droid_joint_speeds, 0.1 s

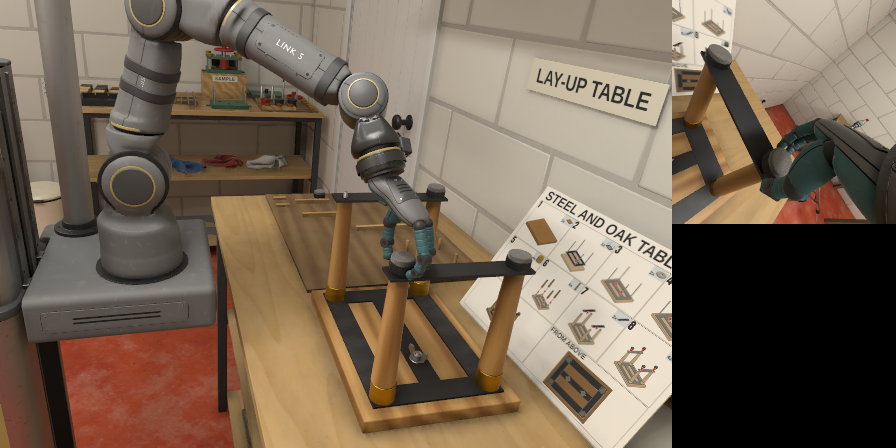R joints 3 6 -32 108 -28 41 55, 402 -290 261, -1 1 -100, 31 -95 -2, 40, tips 13 13 104, 20 65 105, 5 66 106. Torso joints 583. Base. Camera 119 -835 571, 30 87 -40, 95 -29 9

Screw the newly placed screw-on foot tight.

[0.54, -0.04, 0.10, 0.05, 2.12, -0.25, -3.30, 0.50, 0.000, 0.000, 0.000, 0.000, 0.000, 0.000, 0.000, 0.000, 0.000, 0.000, 0.000, 0.000, 0.00]
